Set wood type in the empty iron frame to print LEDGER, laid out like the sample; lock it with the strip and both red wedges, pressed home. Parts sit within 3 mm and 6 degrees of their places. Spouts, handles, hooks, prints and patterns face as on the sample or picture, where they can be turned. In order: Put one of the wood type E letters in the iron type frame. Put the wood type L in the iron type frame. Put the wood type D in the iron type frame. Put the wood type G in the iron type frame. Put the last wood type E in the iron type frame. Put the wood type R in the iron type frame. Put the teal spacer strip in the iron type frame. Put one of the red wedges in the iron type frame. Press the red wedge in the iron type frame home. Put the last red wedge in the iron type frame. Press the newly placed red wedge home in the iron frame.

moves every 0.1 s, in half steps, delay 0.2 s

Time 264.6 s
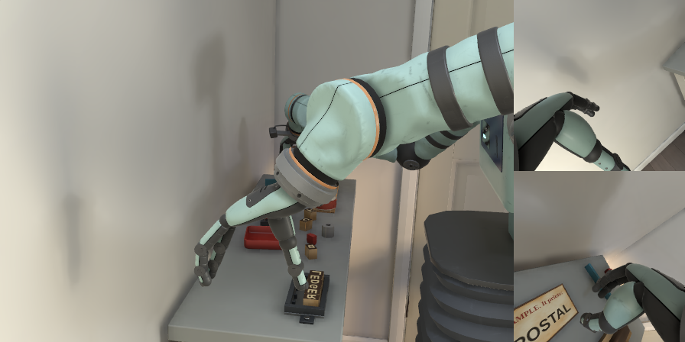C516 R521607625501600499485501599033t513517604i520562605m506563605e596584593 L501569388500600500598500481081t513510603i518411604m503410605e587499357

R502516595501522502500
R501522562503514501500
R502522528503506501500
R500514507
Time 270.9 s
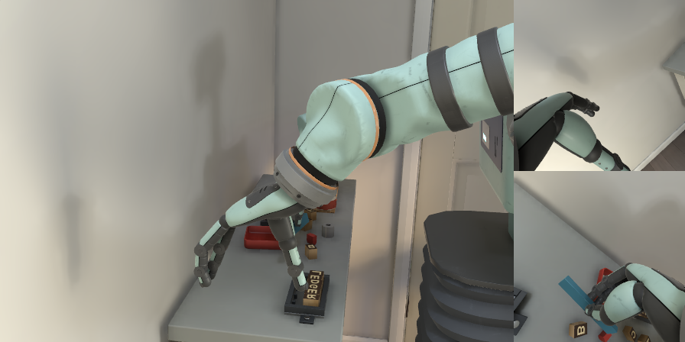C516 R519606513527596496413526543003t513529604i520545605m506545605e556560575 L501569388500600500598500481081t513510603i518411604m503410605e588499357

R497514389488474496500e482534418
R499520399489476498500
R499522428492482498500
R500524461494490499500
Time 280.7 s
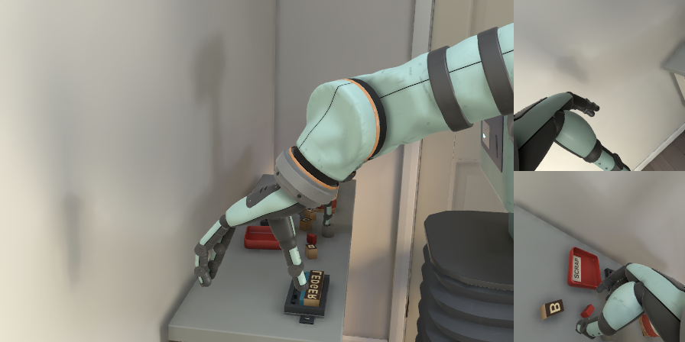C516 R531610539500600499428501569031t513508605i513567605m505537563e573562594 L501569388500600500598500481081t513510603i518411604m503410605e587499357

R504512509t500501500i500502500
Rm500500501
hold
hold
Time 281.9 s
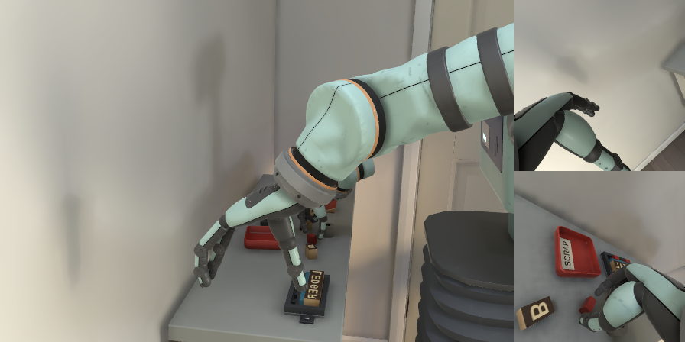C516 R531620543500600500437500578019t513517605i513560606m505536563e575567593 L501569388500600500598500481081t513510603i518411604m503410605e587499357

R501500502t499505500i500494500
Rt499506500i500494500
Rt499505500i500494500
Rt500503499i500496499
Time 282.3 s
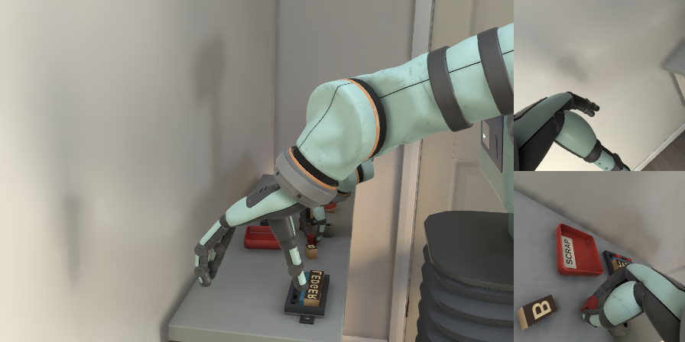C516 R531622543500600500437500578010t513522605i513553606m505536563e575568593 L501569388500600500598500481081t513510603i518411604m503410605e587499357

Rt501508497i501491496m500500498
Rt501513496i502487495m500500497
R503494501t501515495i502487495
R503482501m500500497
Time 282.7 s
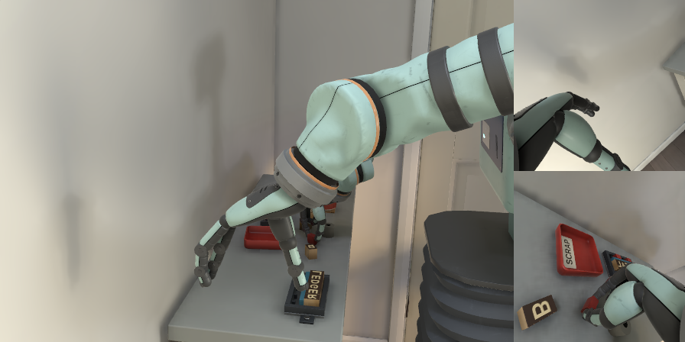C516 R531622543500600500437500578008t513523605i513551605m505537562e575568593 L501569388500600500598500481081t513510603i518411604m503410605e587499357

R502466499500498500500t502515496e503500501
R500448490502488499500t502514496m500500497e496494501
R498438475502476499500e482480498
R491450455504458499500e478490489
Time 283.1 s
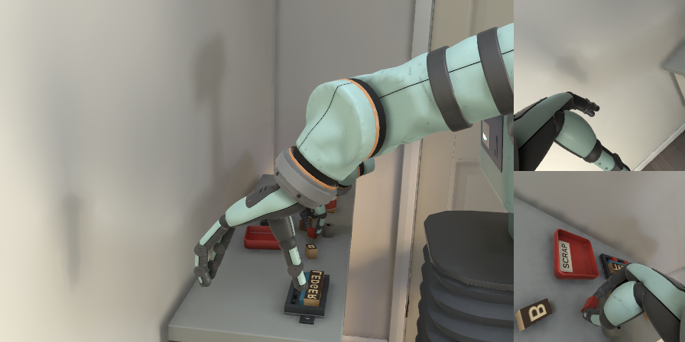C516 R531615542501600500434500575007t513524604i513551605m505537558e575567593 L501569388500600500598500481081t513510603i518411604m503410605e587499357

R487468439508440497500m500500497
R486478430507432495500
R486484427505430494500
R486490427505428494500m500500498
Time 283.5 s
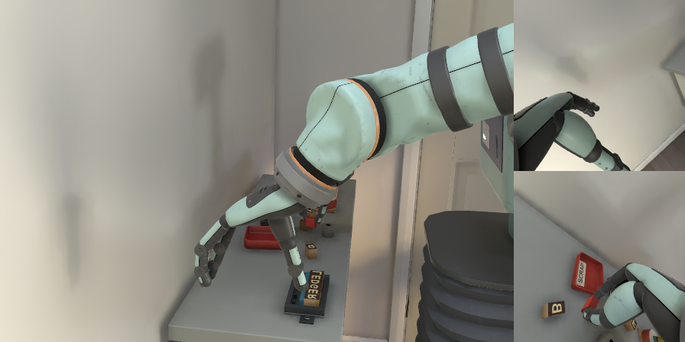C516 R528607530502600505410499543008t513524604i513551605m505537555e570566589 L501569388500600500598500481081t513510603i518411604m503410605e587499357

R486492427505428494500
R486494427504428492500
R485496425503428491500
R485498425503430491500
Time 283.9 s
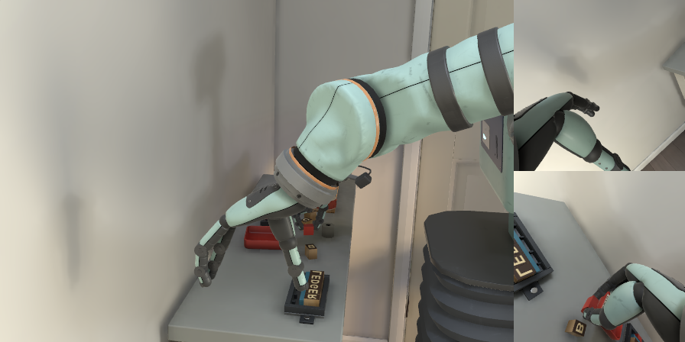C516 R525606513503599512401504490008t513524604i513551605m506537553e564565584 L501569388500600500598500481081t513510603i518411604m503410605e587499357

R486498427504430488500
R486502427503428486500
R486504427503430486500
R486508427503430486500
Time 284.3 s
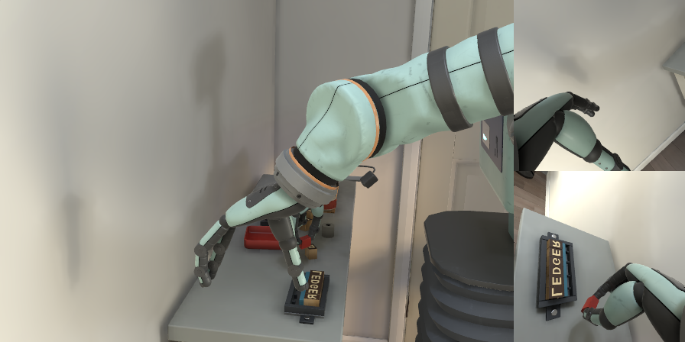C516 R523606499504598518417513446008t513524604i513551605m506537553e559563578 L501569388500600500598500481081t513510603i518411604m503410605e588499357

R486510427503430483500
R487514431503436483500
R488520440502444484500
R493524461500462490500
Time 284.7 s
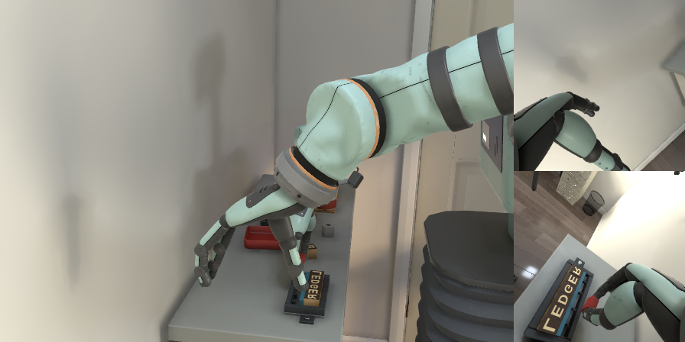C516 R520608483504597524458523412008t513524604i513551605m506537553e551561565 L501569388500600500598500481081t513510603i518411604m503410605e588499357

R499524481499480496500
R502516496
R503504501498498501500
hold
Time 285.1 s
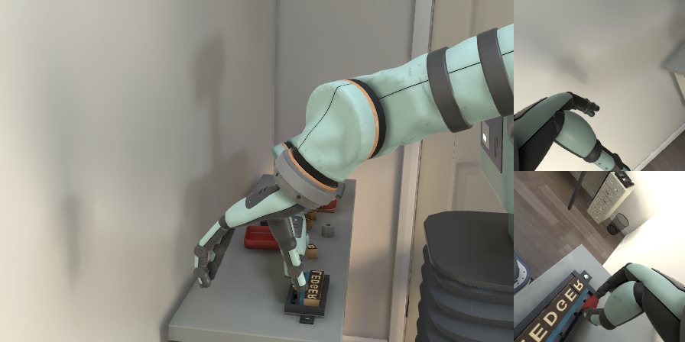C516 R518614475505596526482526405008t513524604i513551605m506537553e549562553 L501569388500600500598500481081t513510603i518411604m503410605e588499357

hold
R501506502501500502500
R502516503501502504500
R502516503501502504500
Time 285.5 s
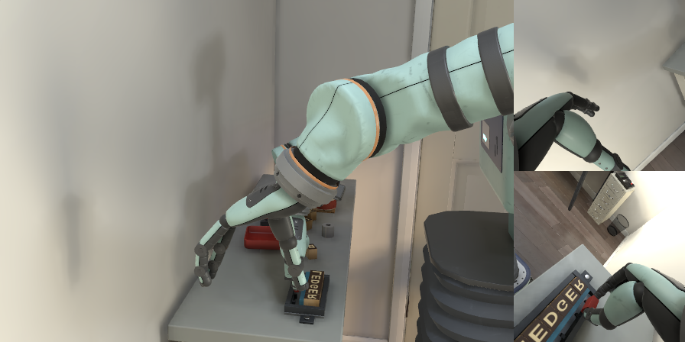C516 R518614475505597525482526405008t513524604i513551605m506537553e549563552 L501569388500600500598500481081t513510603i518411604m503410605e588499357

R501512502
R501506497
R502502496498500501500
R503500501485500503500
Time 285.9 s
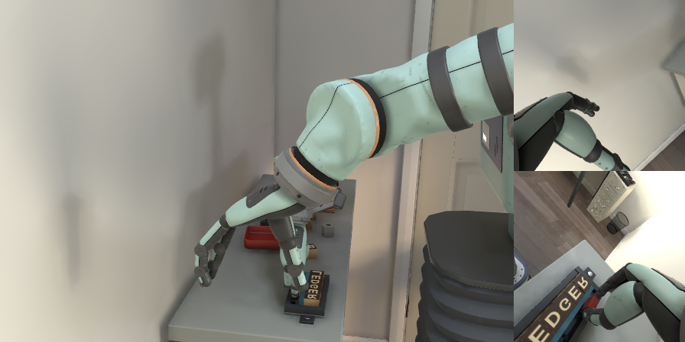C516 R518618475503597526481526405008t513524604i513551605m506537553e550565552 L501569388500600500598500481081t513510603i518411604m503410605e588499357

R503500508473500506500
R505502511467500508500
R506502513468500507500
R504502509481500504500
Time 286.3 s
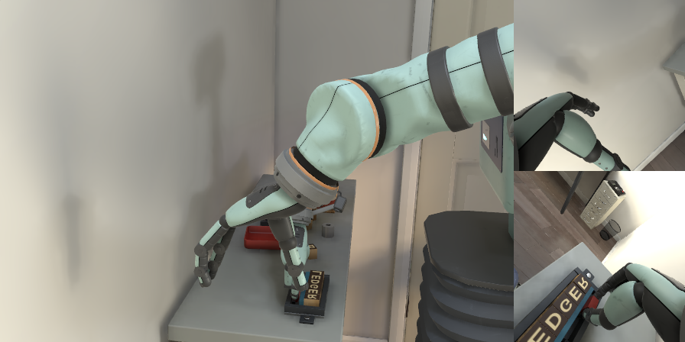C516 R518619475500600509480509402008t513523604i513551605m506537553e555571559 L501569388500600500598500481081t513510603i518411604m503410605e588499357

R501502504
R501502502498500501500
hold
hold
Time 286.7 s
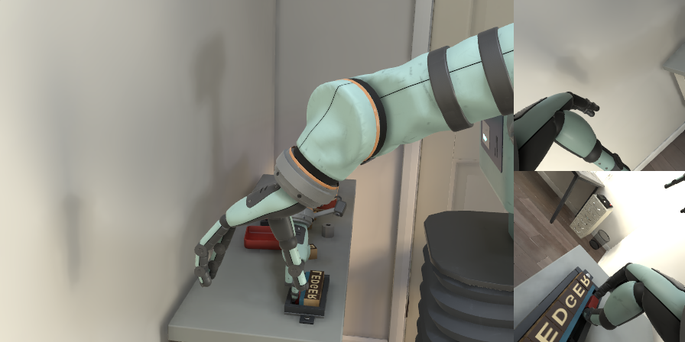C516 R518620476498600501480500402008t513523604i513551605m506537553e558575562 L501569388500600500598500481081t513510603i518411604m503410605e588499357

Rt501511497i502490497m500501500
Rt500504499i500497499
R503496501t500499500i500501500m500499500
Rt500498500i500501500m500499500
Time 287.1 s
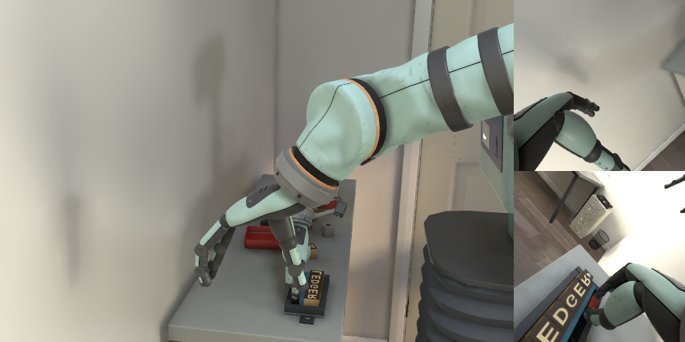C516 R518620476498600501480500402008t513523604i513551605m506538553e558575562 L501569388500600500598500481081t513510603i518411604m503410605e588499357

Rt500498500i500501500
Rt500498500i500502500
R503492501t500496500i500504500
R503488501t500497500i500505500m500500501
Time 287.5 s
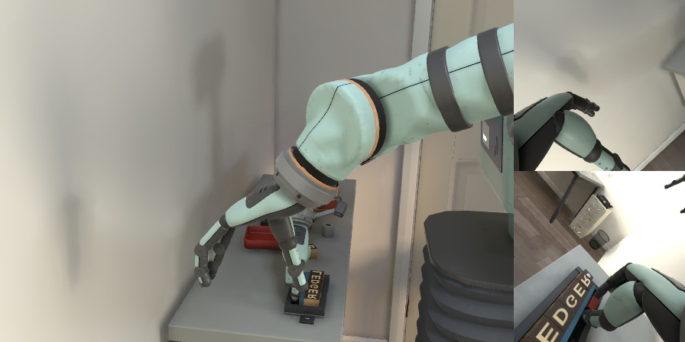C516 R518620476498600501480500402011t513521604i513553605m506537553e558575562 L501569388500600500598500481081t513510603i518411604m503410605e588499357

R501482502t500499500m500500505
R501480502t500501500
Ri500501500m500500505
Rm500500505
